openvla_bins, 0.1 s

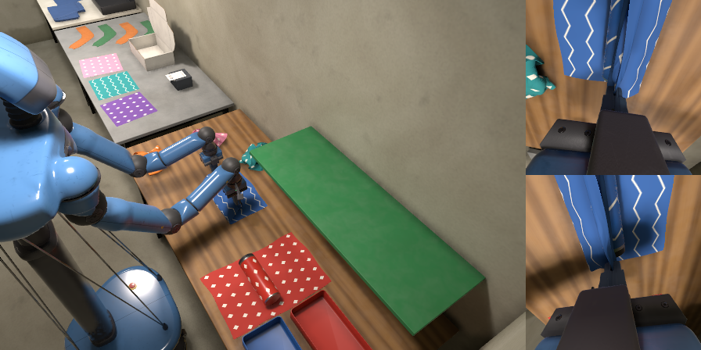R -114 115 1633, 5 66 75, 85 -42 31, 4. L -231 -23 1765, 6 67 74, -85 42 -31, 3. Base. Camera 1348, 2 -70 -72

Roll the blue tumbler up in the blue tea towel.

129 128 129 128 128 128 6 129 127 129 128 128 128 0 128 128 128
